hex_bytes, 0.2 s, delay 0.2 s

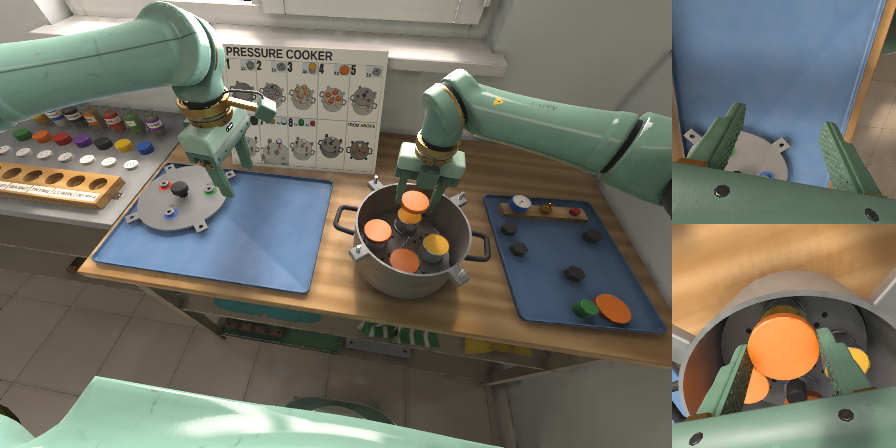R 167 421 366, -1 100 -2, 97 1 -26, 57. L -182 342 356, 1 100 1, -26 1 -96, 66. Base. Head 8 54. Camera 1317, 0 81 59, 100 0 0

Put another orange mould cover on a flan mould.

800800800800800800923800800800800800800656800800800800800
